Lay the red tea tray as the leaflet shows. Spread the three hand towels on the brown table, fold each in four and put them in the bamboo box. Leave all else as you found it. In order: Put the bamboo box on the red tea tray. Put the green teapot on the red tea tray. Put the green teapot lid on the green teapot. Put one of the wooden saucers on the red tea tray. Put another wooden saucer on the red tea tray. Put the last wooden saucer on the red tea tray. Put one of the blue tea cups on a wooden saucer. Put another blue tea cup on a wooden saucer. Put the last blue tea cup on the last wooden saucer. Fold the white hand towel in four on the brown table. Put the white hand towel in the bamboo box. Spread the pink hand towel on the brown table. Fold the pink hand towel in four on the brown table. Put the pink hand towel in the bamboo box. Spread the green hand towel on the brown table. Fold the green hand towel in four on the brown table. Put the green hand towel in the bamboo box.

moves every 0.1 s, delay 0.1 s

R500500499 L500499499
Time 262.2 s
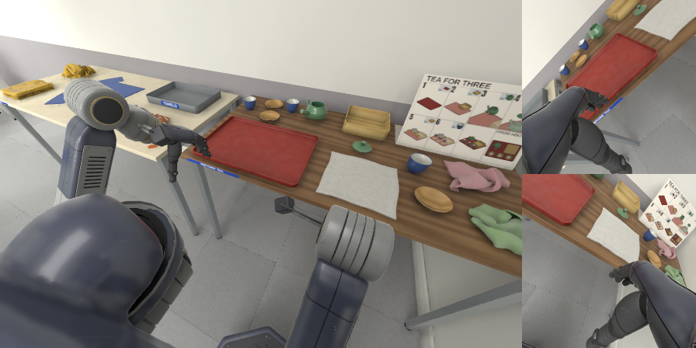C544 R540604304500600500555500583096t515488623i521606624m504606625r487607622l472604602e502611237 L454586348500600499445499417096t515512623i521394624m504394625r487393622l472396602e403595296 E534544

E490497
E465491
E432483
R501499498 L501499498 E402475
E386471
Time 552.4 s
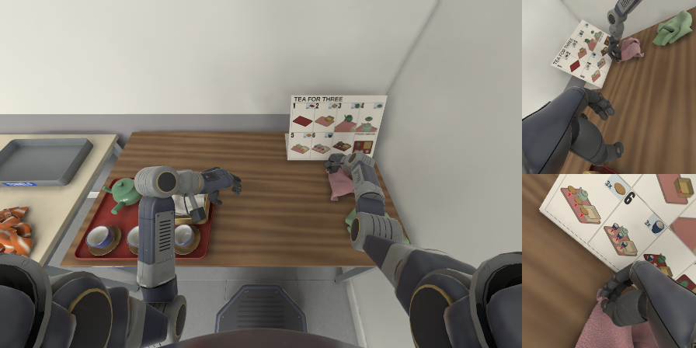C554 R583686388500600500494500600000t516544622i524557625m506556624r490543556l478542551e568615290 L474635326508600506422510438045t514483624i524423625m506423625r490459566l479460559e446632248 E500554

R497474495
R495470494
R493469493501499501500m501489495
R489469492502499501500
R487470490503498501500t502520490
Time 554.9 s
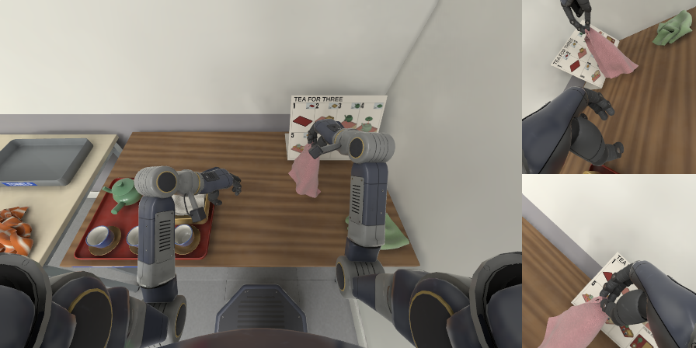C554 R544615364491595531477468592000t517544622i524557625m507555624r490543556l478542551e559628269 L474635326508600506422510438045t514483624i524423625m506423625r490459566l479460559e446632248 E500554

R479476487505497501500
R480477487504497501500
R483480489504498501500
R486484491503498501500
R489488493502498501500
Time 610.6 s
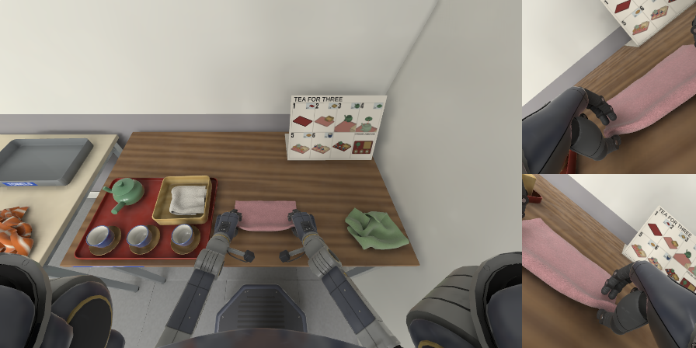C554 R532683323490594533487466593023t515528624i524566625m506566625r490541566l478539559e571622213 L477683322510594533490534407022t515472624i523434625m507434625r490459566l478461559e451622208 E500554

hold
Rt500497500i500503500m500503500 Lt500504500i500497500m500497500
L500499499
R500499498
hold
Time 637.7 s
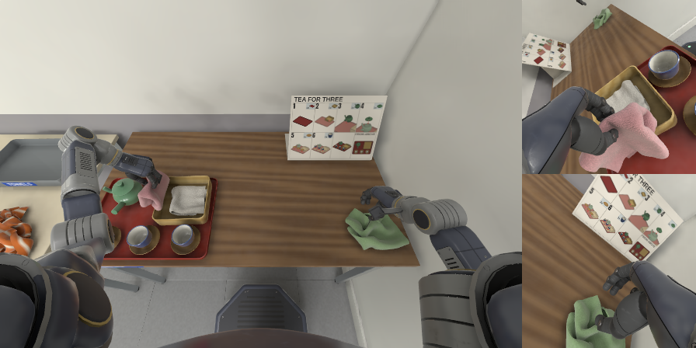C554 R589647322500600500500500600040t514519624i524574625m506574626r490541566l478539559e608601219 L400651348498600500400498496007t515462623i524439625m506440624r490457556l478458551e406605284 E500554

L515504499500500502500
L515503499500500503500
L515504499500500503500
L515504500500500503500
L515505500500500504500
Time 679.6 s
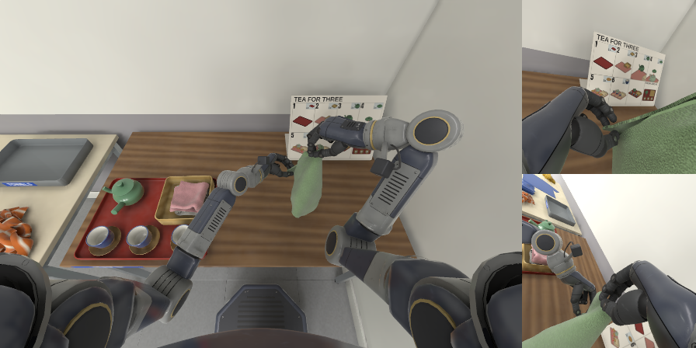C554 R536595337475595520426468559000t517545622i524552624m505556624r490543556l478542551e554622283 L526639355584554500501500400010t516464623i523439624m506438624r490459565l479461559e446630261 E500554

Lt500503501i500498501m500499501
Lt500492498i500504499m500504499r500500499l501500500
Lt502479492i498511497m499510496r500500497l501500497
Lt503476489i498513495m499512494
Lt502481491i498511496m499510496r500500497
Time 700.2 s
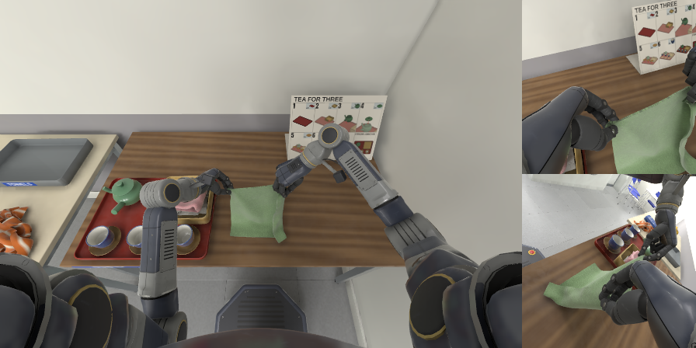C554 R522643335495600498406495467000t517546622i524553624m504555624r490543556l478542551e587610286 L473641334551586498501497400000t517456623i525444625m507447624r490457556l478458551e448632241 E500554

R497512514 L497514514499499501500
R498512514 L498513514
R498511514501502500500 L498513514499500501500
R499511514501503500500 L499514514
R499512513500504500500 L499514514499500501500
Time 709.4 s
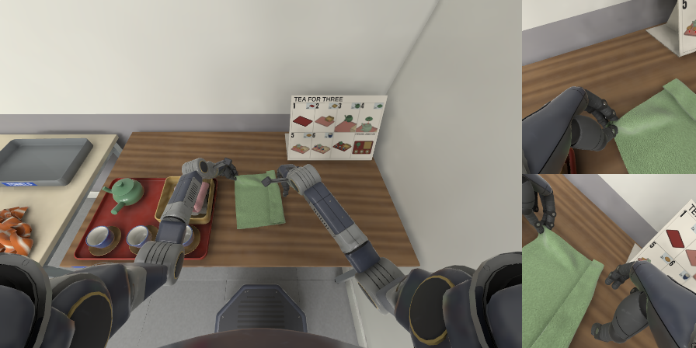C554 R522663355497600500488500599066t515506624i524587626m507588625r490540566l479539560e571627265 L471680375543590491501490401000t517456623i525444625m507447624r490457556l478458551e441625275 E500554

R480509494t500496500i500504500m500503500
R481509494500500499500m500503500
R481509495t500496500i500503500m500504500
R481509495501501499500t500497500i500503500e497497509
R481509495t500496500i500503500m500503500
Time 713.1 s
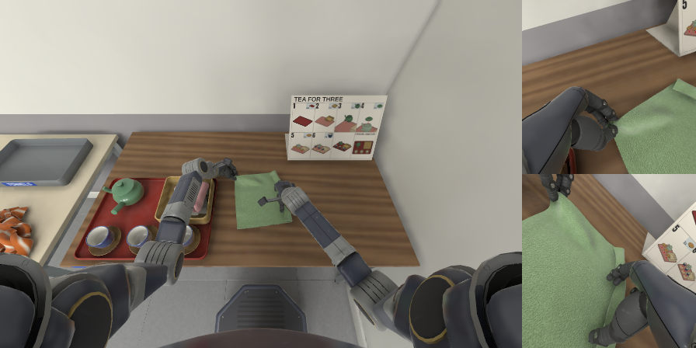C554 R520685351499600502489498599085t515497624i524597625m507596625r490540566l479539560e567630257 L471680375543590491501490401000t517456623i525444625m507447624r490457556l478458551e441625275 E500554

R512500499
R512500499
R512499500
R512498500
R512498500
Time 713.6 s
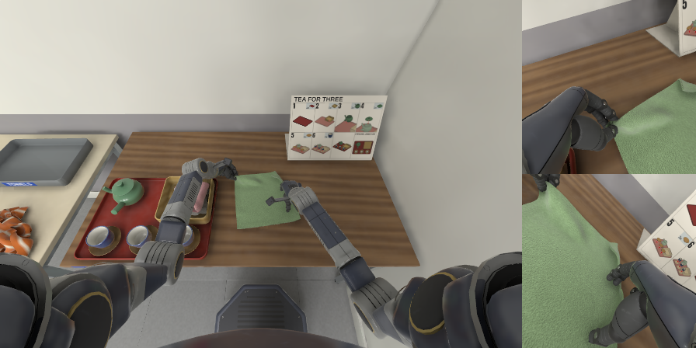C554 R527685351499600502489498599085t515497624i524597625m507596625r490540566l479539560e567630254 L471680375543590491501490401000t517456623i525444625m507447624r490457556l478458551e441625275 E500554

R510499500
R508499499
R506499499
R504499499
hold
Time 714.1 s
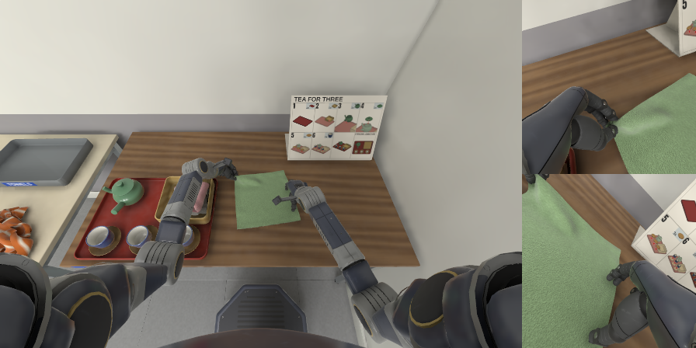C554 R532685352499600502489498599085t515497624i524597625m507596625r490540566l479539560e566631252 L471680375543590491501490401000t517456623i525444625m507447624r490457556l478458551e441625275 E500554

hold
hold
R500497499 L498501501
R501495499i500499500 L497503503
R501492500 L497504504
R501490500t500502500i500501500m499499500e505498504 L497504503
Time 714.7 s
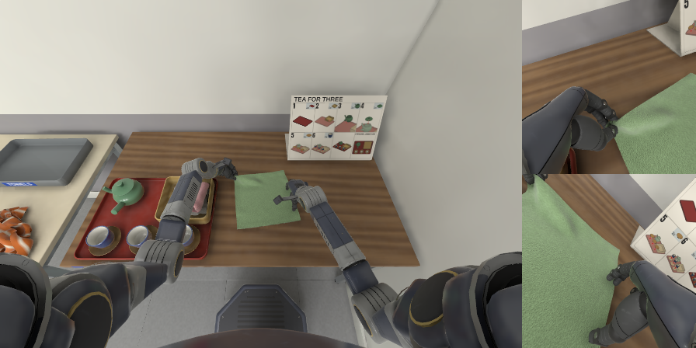C554 R533684352499600502489498599085t515497624i524597625m507596625r490540566l479539560e566631252 L470681375543590491501490401000t517456623i525444625m507447624r490457556l478458551e441625276 E500554

R501489500t500501500i500499500e506498504 L497502503
R502488499t500502500i500501500 L498501502
R501488499i500498500m500499500 L499501500t501484493i496510496m499508496r500501502l500501501
R501489500i500498500m500498500 Lt499499499i498502499m499500500r500502506l500501503
R501489500i500497500 Lt498509501i499496500m500494501l501503506
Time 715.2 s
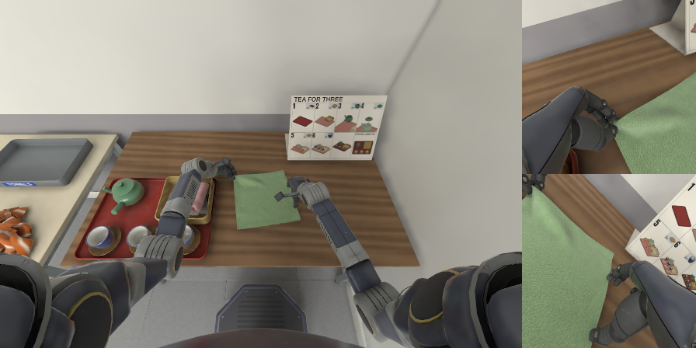C554 R534678352499600502489498599082t515499624i524597625m506595625r490540566l479539560e568630253 L469683377543590491501490401000t517456623i525444625m506447624r490457556l478459551e440624278 E500554

R502490500t500501500i500498500m500498500 L499499499t499510502i500497500l501502507
R502491500500499500500 Lt498514502i500493500m501490501r500500502
R502492501t500502500i500501500 Lt499508501i500496500m500494500r500500502
R501494501500499500500t500506500i500498500m500497500r500500499l500500499 L500498499t500507500i500494500m500494500r500500502
R501494500499498501500t500502500i500497500m500498500r499500500l499500500 Lt500502500i500497500m500498500r500500502
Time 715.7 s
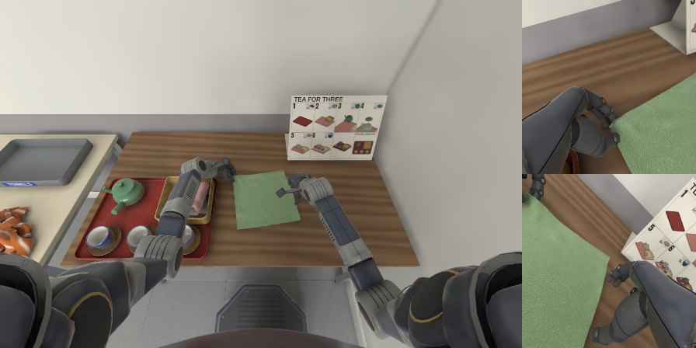C554 R535673353499600502488498599078t515501624i524594625m506593625r490540566l479539560e569630254 L469683377543590491501490401017t515470625i524438625m507437625r490459563l479461559e440624278 E500554

R501494500t500506500m500497500r500500499l500500499 Lt500504500i500495500m500495500r500500502
R502494500500499500500t499500500i500498500r500500501l500500501 L499499499t500503500m500497500
R501494500500498500500 Lt500506500i500494500m500494500
R501494500t500499500i500498500 L499499500t500503500i500497500m500497500r500501501
R502495500500499501500 Lt500506500i500494500m500494500
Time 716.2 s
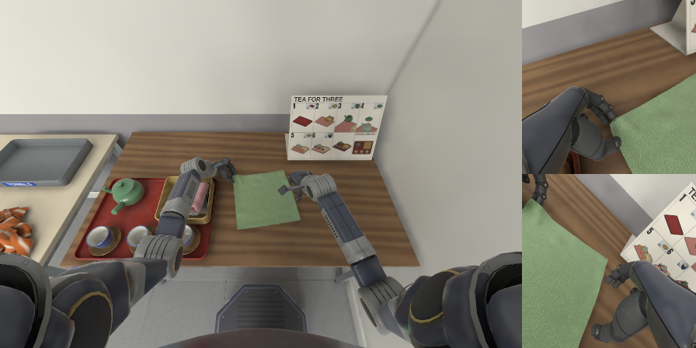C554 R535670354499600501485499599070t515505624i524590625m506590625r490540566l479539560e570629255 L468683377543590491501490401028t515475625i524431625m506431625r490459565l479461559e440624278 E500554

R502495500500498501500t500501500i500501500 L500498499t500503500i500497500m500497500
R502494500t500506500i500498500m500497500r500500499l500500499 L499495499t501504500i500496500m500496500
R501494500500499500500t500501500i501500500m501500500 L498491499t501503500
R501494500500499500500t500506500i500496500m500497500 L498487500t500504500i500497500m500497500
R500494500500498501500t500499500m500498500l501500500 L498483499i500497500m500497500
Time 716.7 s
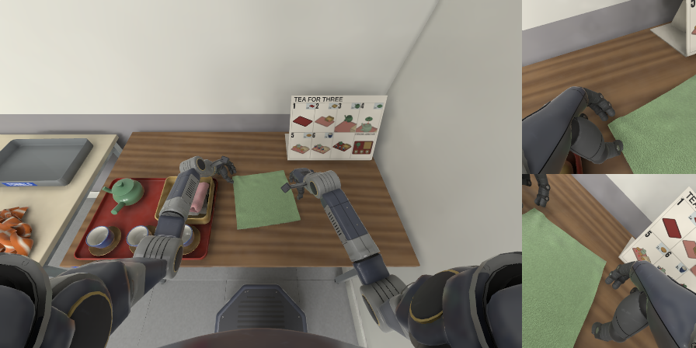C554 R536668354498600501483499598065t515508624i524589625m506588625r490540566l478539559e572629256 L468681377543590491501490401040t515481625i524425625m507425625r490460566l479461559e440624278 E500554

R501494500t500504500i499498500 L497481498t500504500i500497500m500496500
R502494500499499500500t500499500 L497481495i500497500
R501494500499498500500i500499500m500499500 L499483491501500502500
R501494501t500500501i501500500 L500485487501500505500
R501495500500499501500t500505500i500498500m500498500 L502487483501500507500
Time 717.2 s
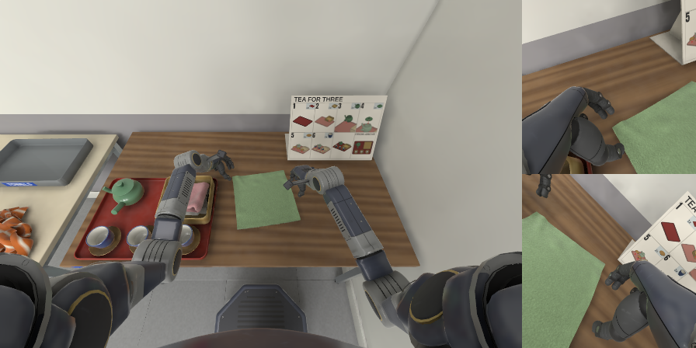C554 R536665355497600500480500598062t515509624i523586625m506586625r490540566l479539559e574628258 L466671376542590492501490400049t515485625i524421625m507421625r490460566l479461559e440625276 E500554

R502494500500499501500t500502500i500497500m500497500 L503488480502500507500
R502494500500499500500t500507499i500496500m500496500 L503489478502500507500
R501494500500498500500t500499500i500498500m500498500 L503490478502500508500
R501494500500498501500 L504490479501500508500
R502494501t500498500i500499500m500499500 L504490479501500507500
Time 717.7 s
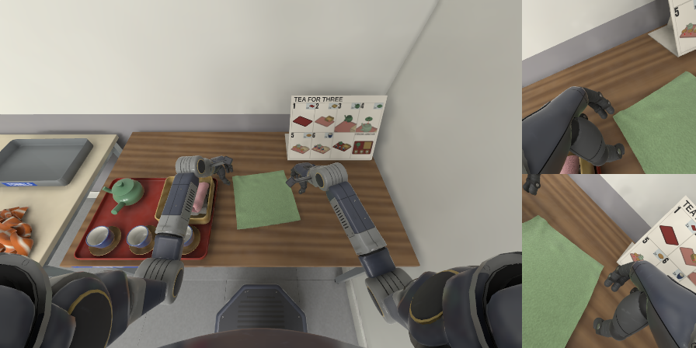C554 R537662355496600499477500597053t515514624i524582625m506582625r490540566l479539559e575627260 L467666366529596495503494400050t515486625i524421625m507421625r490460566l479461559e442629265 E500554

R501494501500499500500 L503490479502500507500
R501494500500498500500i500500499m501500500 L503491478502500507500
R501494500t500506500i500497500m500497500e507496505 L503491478501500508500
R501495500500499501500t500502500i500498500m500498500 L503491479501500508500
R501495500t500506499i500497500m500497499 L503492481501500506500
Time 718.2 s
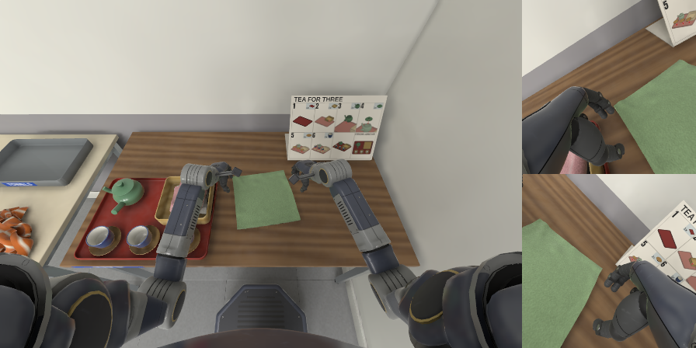C554 R538659356495600499475500597053t515513624i524581625m507581625r490540566l479539559e577626262 L468661355515599498504498400050t515486625i524421625m507421625r490460566l479461559e444631256 E500554

R501496500499499500500t500499500i500499500m500499500 L502493485501500505500
R500497500 L501495489501500504500
R500498499500499500500 L501497492
L500498495500500501500
L500499498
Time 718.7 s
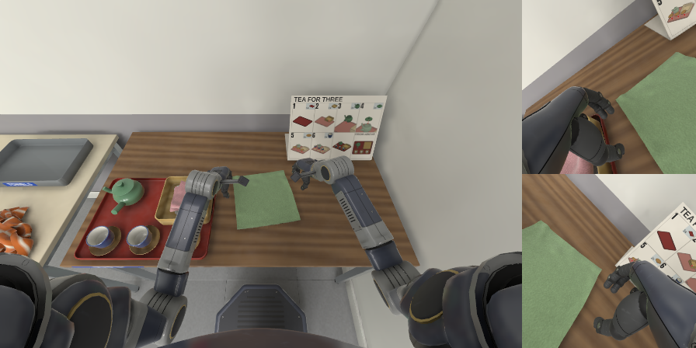C554 R538658357495600498473500596049t515515624i524579625m506579625r490540566l479539559e579625263 L469658348507600501504500400050t515486625i524421625m507421625r490460566l479461559e445632250 E500554

hold
hold
hold
hold
R498502500 L501502499
R497506500 L502505500
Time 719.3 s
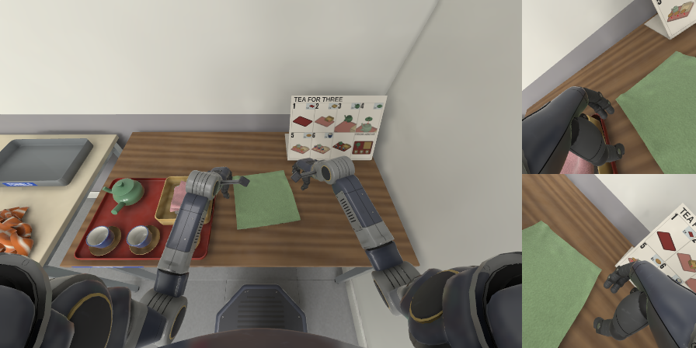C554 R538658357495600498473500596049t515515624i524579625m506579625r490540566l479539559e579625263 L469658348506600500504500400050t515486625i524421625m507421625r490460566l479461559e445632250 E500554

R496509501 L504510501
R494512501 L505513502
R493515501 L506514502
R493516502 L506516502
R493516502500500501500 L507516502
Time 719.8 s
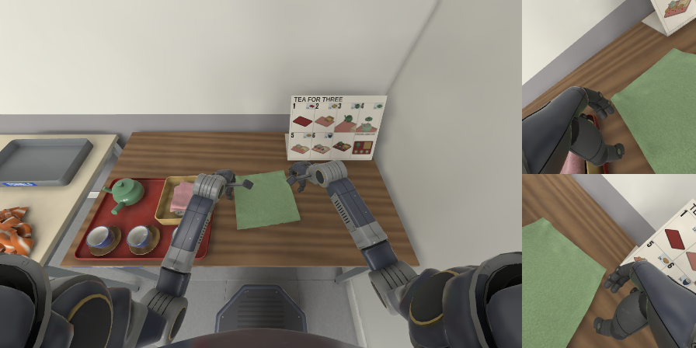C554 R535664358495600498473500596049t515515624i524579625m506579625r490540566l479539559e577626263 L472664349506600500504500400050t515486625i524421625m507421625r490460566l479461559e445632250 E500554

R493516502 L507516503
R492516501 L507516503
R493517502 L506517502
R494517501 L505517502
R496517501 L504517502
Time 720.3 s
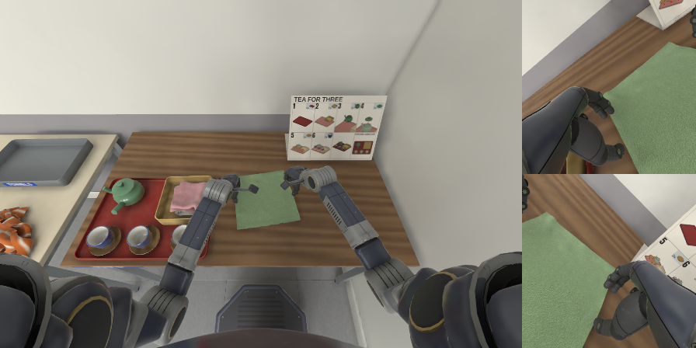C554 R531674359494600498473500596049t515515624i524579625m506579625r490540566l479539559e575626264 L476674351506600500504500400050t515486625i524421625m507421625r490460566l479461559e445632251 E500554

R497517501 L503517501
R498517500 L502517500
R499515500 L501515500
R499512499 L500512499
R499508499 L500509499
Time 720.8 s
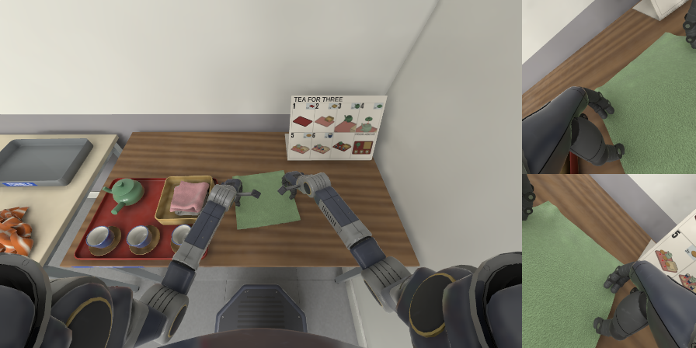C554 R530683360494600498473500596049t515515624i524579625m506579625r490540566l479539559e574626265 L477683352506600500504500400050t515486625i524421625m507421625r490460566l479461559e445632251 E500554

R499506499 L500507499
hold
hold
hold
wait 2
R500501499 L500501499
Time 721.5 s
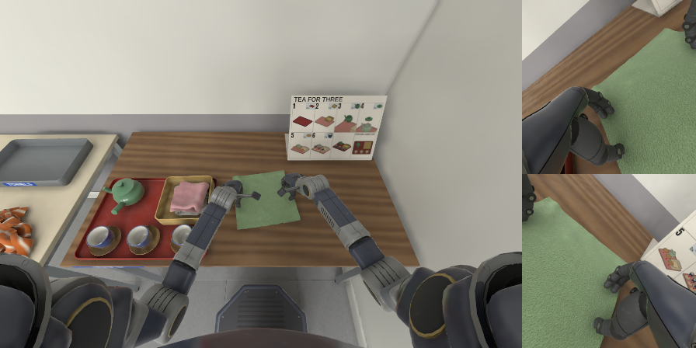C554 R530685360494600498473500596049t515515624i524579625m506579625r490540566l479539559e573626265 L477685352506600500504500400050t515486625i524421625m507421625r490460566l479461559e445632251 E500554

hold
R500501499 L500501499
R499501499 L500501499
R499501499 L500502499
R500501499m500501500 L500503499
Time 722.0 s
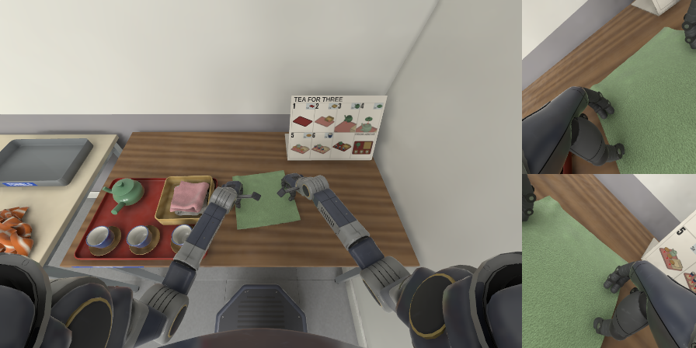C554 R530686360494600498473500596049t515515624i524579625m506579625r490540566l479539559e573626265 L477686352506600500504500400050t515486625i524421625m507421625r490460566l479461559e446632251 E500554

R500501499 L500503500
R500502499 L500503499
hold
Rt500502500i500498500m500498500 Lt500498500
R500502499t501510499i500495500m500496500l500500499 L500503499t501489499i500505500m500504500r500499499
Rt501520497i499490499m500491499r500500497l500500497 Lt501480496i499509499m500509498r500500497l500500498
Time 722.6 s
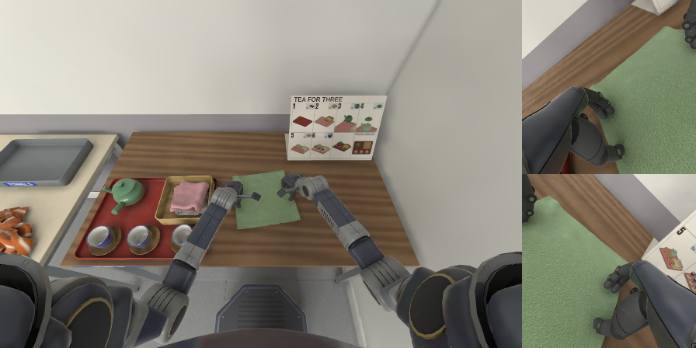C554 R530686360494600498473500596049t515515624i524579625m506579625r490540566l479539559e573626266 L477687352506600501504500400050t515486625i524421625m506421625r490460566l479461559e446632252 E500554

R500502499t502526494i499487498m500488497 Lt502473494i499513498m499512497l501500497
Rt501519495i499489498m500489497r500500497 L500503498i499511498m499511498r500500497
R500502499t500506499i500494499m500494499r500500497l501501498 L500503498t501493499m500506500r500500497l501499497
Rt499496502i500498500m500499501l501501498 Lt499503502i500502500r500500497
R500501498t499493503i500500501m500500502r500500497l501501498 L500503497t499506503i500500501m500500501r500500497l500500498
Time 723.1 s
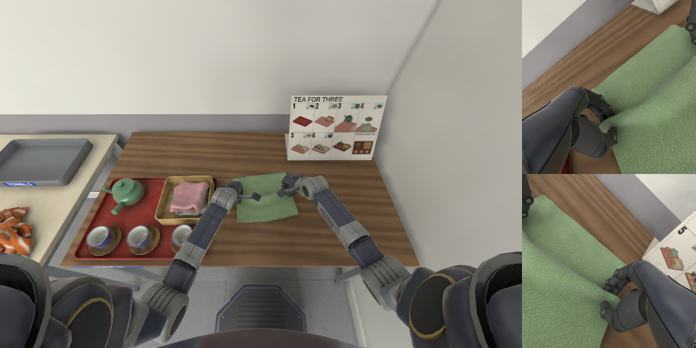C554 R530687360494600498473500596010t517540619i523565623m506565622r490540562l479539556e573626266 L477687352506600501504501400010t517460619i523434623m506434622r490460562l479461556e445632252 E500554

Rt499493503m500501502r500500497l500500498 Lt499507503m500499502r500500497l500500498
Ri501501501r500501498 L500504498t499506502r500499498l500499498
R500503499t500496502i501500501l500500499 L500505498i501500501l500499499
Rm500500501r500501501l500500501 Lt499505501r499498501l500499501
Rt500497501 Lr500499501l500500501
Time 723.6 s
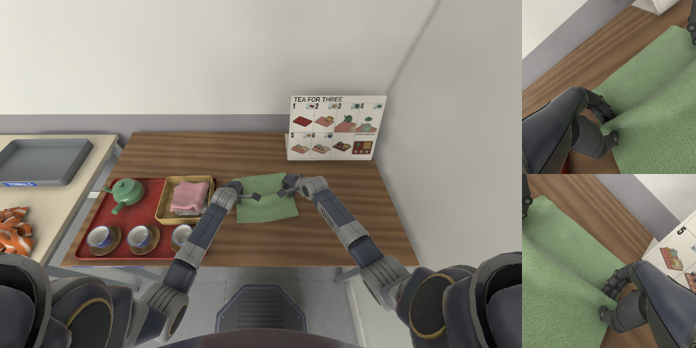C554 R530687361494600499473499596017t515533623i523564625m506565624r490541559l479540553e573626266 L477687353506600501504501400015t516465622i523435624m506435624r490459558l479460553e445632253 E500554

Rt500495500i500502500m500502501r500500502 Lt500506502i500497501m500497502r500500502l500500502
R500503498t500492501i500505500m500505501r500498503l500500502 Lt500509502i500495501m500495502r500501505l500500503
Rt500490501i500507500m500507501r500498504 L500505497t500511502i500493501m500493502l500500503
Rt499491502i500507501m500507502 Lt500512502i501493501m500492502r500500503l500500503
Rt499491501i500506501m500507502r500500502l500500502 Lt499511501i501494500m501492501r500500502
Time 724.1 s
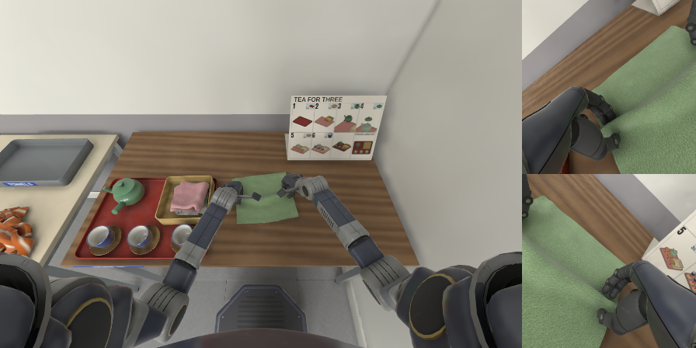C554 R530687361494600499473500596024t516528623i523568625m506567624r491539562l478540556e573626267 L477687353506600501504501400021t515470623i523433625m506434624r490460563l478460556e445632253 E500554

R500502499t499492501m500506502 L499505498t499511501i501495500r500500502
Rt500492501i501503501r500501501 Lt499510501i500496500m500494501l500501501
R500503499t500498500i500501500m500503501r500501502l501499503 Lt500504501i500501500m500500501l501501502
Rt501509499i500496499m500498500r500501501l501499501 L500504497t501492499i499504500m500503500r500500499l501501501
Rt501519496i499491498m500493498r500501498l501500499 Lt502481496i499510498m500508498r500500497l501500498
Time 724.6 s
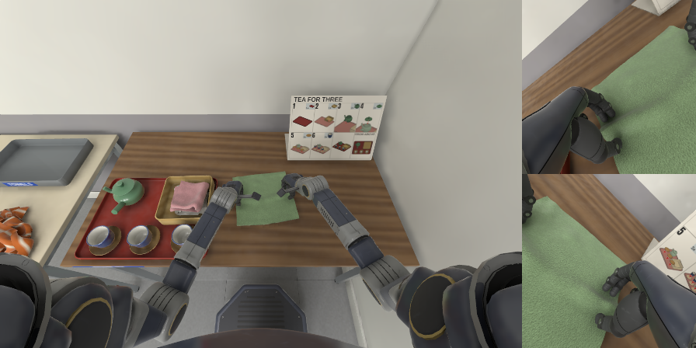C554 R530686361494600499473500596036t515521624i524572626m506571625r491540565l479539559e573626266 L477687353506600501504501400034t515477624i524428625m506428625r490460566l479461559e445632253 E500554

Rt502527492i499487497m500489496r500500497 Lt503472491i499513497m499512496
Rt502524491i499488497m500488496l500500497 Lt502477492i499512497m499511497r500500497l501500497
Rt502515494i499491498m500491498r499500497l500500498 Li499508498m499508498r500500497l500500498
Rt501506499i499495499m500495500l500500498 L499503497t500494499i499505499m500504500l500500498
R500501498t500502501i500497500m500498501r500500497l501501498 Lt500498501i500503500m500502501r500500497l500500498
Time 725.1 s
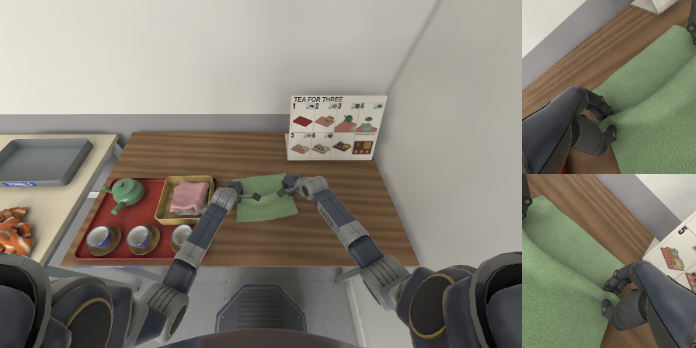C554 R530687360494600498473500596003t516543619i523561623m506561622r490540562l479540556e573626266 L477687352506600501504501400003t517456619i523438623m506439622r490460561l479460556e446632252 E500554

R500502498t500499501i500498500m500499501r500501497l501501498 Lt499502502i500502501m500501501l500499498
Rt500497502m500499501l500501498 L500504498t499504502m500500501r500499497l500499498
R500503499t499496502i500499501m500500501r500501497l500500498 L500505498t499504502i500501500l500499498
Rt499495502i500500501m500501501r500501498l500501498 Lt499504502m500499501
R500504498r500501500l500500499 Lt499504501i501499500r499499500
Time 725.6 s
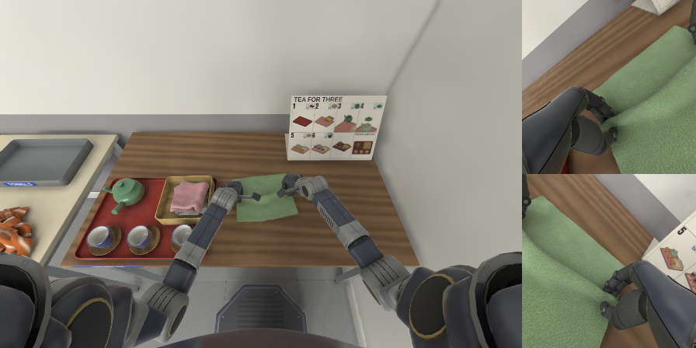C554 R530687361494600499473499596006t516540622i523561624m506560623r490541558l479541552e573626266 L477687353506600502504501400005t516460622i523439624m506439623r490459558l478459552e446632252 E500554

Rt499495501i501502500m500502501r500500501l500500502 L500504497t499506502r500500501l500500501
R500503498t499494502i501503501m500504502r500499509l500498508 Lt499508502i501500501m501499502r500501508l501502507
Rt499493502i501501501m500502502r500499506l500498505 Lt499502501i500499501m500498501
Rt500498501r500500506l500499505 Lt500495499i499501500m500501500r500500503l500501503
Rt501506498i500498499m500498500r499500500l501500500 Lt501490497i499504499m500503499r500500497l500500498
Rt501513496i499494498m500495498r500500497l501501497 Lt501488496i499505498m500505499r500500497
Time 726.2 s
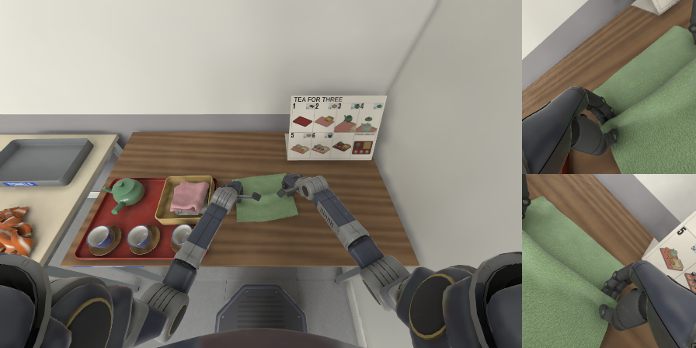C554 R530687361494600499473499596011t515535623i524561625m506561624r490540564l478539558e573626266 L477687353506600501504501400008t516462623i523439625m506439624r490460565l479461558e446632253 E500554

R500503498t502520492i498490496m499491496r500500497l501500497 Lt502482492i499509497m500508497r500500497l501499497
Rt502520491i498490496m499491496r500500497l501500498 L499504497t502480491i499510496m499509496r500500497
Ri498490497r500500497l500500498 Ll501499498
Lr500499497l500500498
R501503498t503518492m500491497r500500497l500500498 Li498510497m500509497l500500498
